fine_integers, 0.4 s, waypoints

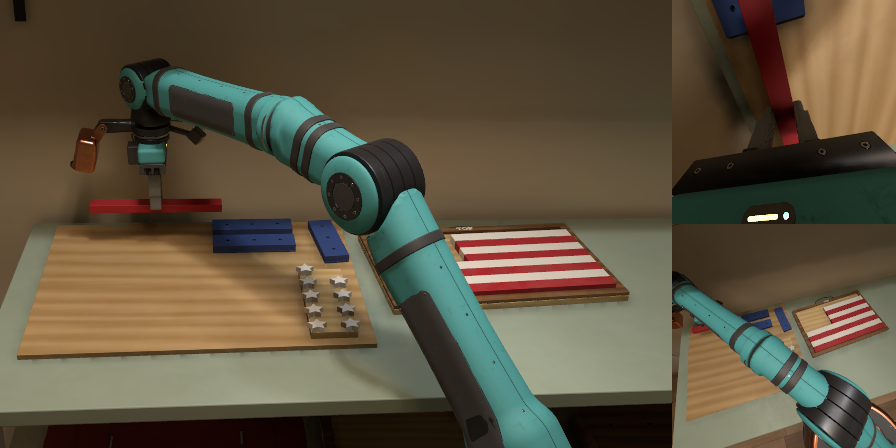R 620 781 98, 1 -2 -100, -95 -30 0, 27. Camera -910 201 823, 89 14 -43, 17 -98 5
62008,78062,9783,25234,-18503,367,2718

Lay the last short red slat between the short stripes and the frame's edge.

66803,63055,10734,25042,-18076,-46,2030
